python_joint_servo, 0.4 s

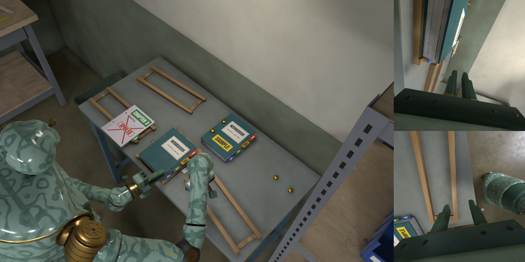R joints 56 40 -40 100 125 -151 14, 486 -271 140, 0 -1 -100, -100 0 0, 44. L joints 13 -3 -62 96 -54 -68 8, 447 -84 101, 99 -13 -7, 9 11 99, 12. Torso joints 350. Base. Camera 62 -676 1353, 42 42 -81, 71 -70 1
right.servo_j([0.982, 0.697, -0.703, 1.753, 2.173, -2.637, 0.240])
right.gripper.move(0.044)
left.servo_j([0.232, -0.053, -1.090, 1.681, -0.937, -1.186, 0.145])
left.gripper.move(0.012)
torso.move(0.350)
base.move(0.000, 0.000, 0.000)

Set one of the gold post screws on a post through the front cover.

right.servo_j([0.980, 0.695, -0.702, 1.752, 2.170, -2.637, 0.238])
left.servo_j([0.242, -0.049, -1.100, 1.682, -0.925, -1.206, 0.157])
